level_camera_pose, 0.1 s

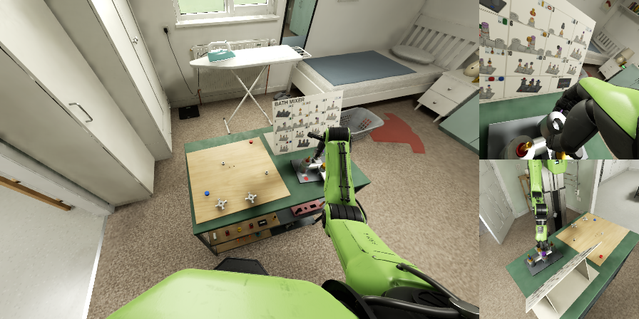R 385 594 499, 0 100 0, 55 0 84, 35, tips 16 20 125, 24 70 126, 7 69 125, -11 43 55. Base. Camera 734, 0 80 60, 100 0 0
R596648375500600500555500584035t500500500i500500500m500500500r500500500 B500500500

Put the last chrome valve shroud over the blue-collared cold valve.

R598648375500600500556500583020t501512498i499492498m500495498
